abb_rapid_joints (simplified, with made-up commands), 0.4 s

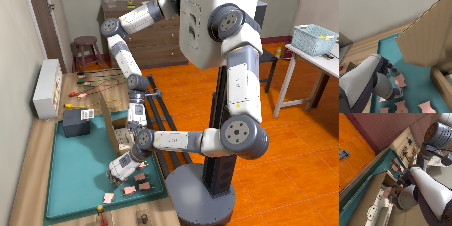R joints 65 21 -113 108 19 -37 27, 386 73 88, 32 3 -95, 2 100 4, 8, tips 17 30 124, 17 61 126, 6 45 63, -10 43 56, -22 42 51. L joints 35 55 -79 104 9 -43 93, 485 219 44, 4 -26 -97, -99 -14 0, 29, tips 15 -16 124, 15 -78 126, 6 -44 74, -10 -40 66, -22 -39 59. Torso joints 842. Base. Camera 540 865 792, -29 -75 -59, -94 35 1
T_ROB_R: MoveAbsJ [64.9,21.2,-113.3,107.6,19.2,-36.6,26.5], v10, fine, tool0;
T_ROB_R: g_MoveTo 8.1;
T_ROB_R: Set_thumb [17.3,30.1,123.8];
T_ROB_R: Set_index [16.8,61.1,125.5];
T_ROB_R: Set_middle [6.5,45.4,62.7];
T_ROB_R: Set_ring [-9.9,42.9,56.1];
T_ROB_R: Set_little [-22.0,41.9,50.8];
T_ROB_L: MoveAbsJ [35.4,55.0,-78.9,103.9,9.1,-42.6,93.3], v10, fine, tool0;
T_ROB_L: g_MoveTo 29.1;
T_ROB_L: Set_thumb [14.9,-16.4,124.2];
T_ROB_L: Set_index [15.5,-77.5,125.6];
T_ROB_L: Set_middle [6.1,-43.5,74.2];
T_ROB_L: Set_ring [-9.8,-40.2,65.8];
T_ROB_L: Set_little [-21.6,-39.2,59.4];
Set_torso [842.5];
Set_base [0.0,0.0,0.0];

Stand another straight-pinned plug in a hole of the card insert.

T_ROB_R: MoveAbsJ [63.4,21.0,-113.4,106.0,17.8,-35.6,26.5], v30, fine, tool0;
T_ROB_R: g_MoveTo 0.0;
T_ROB_R: Set_thumb [19.2,45.2,119.7];
T_ROB_R: Set_index [18.6,44.6,119.5];
T_ROB_R: Set_middle [6.5,45.4,62.6];
T_ROB_R: Set_ring [-10.0,43.2,56.1];
T_ROB_R: Set_little [-21.6,41.9,50.7];
T_ROB_L: MoveAbsJ [35.6,54.2,-80.2,102.1,7.7,-41.6,94.8], v30, fine, tool0;
T_ROB_L: g_MoveTo 28.9;
T_ROB_L: Set_thumb [15.6,-16.5,124.5];
T_ROB_L: Set_index [15.4,-77.7,125.6];
T_ROB_L: Set_middle [6.1,-43.7,74.0];
T_ROB_L: Set_ring [-10.0,-40.4,65.5];
T_ROB_L: Set_little [-21.2,-39.2,59.7];
Set_base [-0.1,-0.2,0.0];
